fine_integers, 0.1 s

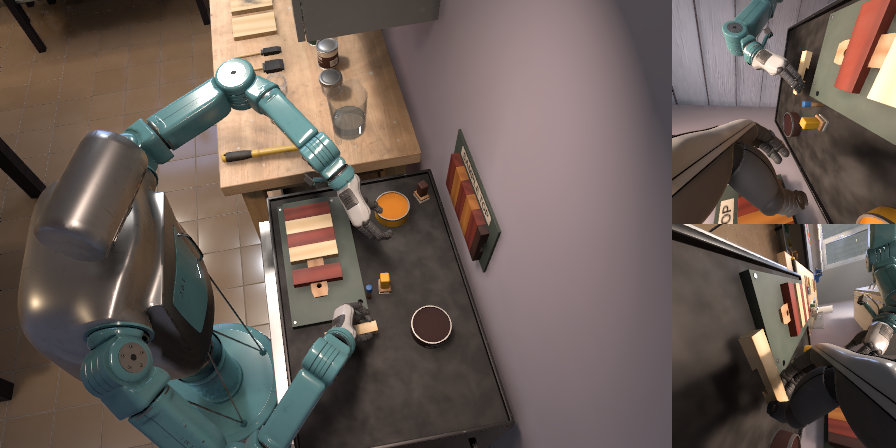R 519 -169 1000, 58 3 -81, -5 100 0, 18, tips 16 31 124, 22 64 125, 5 65 125. L 597 43 1097, 64 1 -77, -1 100 0, 52, tips 15 -13 124, 21 -80 125, 4 -81 125. Base. Camera 465 -576 2126, 2 52 -85, 98 -16 -7
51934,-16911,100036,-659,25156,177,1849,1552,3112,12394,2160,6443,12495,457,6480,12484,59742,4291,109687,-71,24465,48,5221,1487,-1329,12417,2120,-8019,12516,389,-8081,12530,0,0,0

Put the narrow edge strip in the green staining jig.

49306,-13134,101594,-370,25161,80,375,1745,5175,11654,2077,5030,12033,398,5570,12176,59735,4312,109692,-72,24464,44,5229,1496,-1289,12417,2126,-8055,12514,392,-8066,12525,-2,7,1
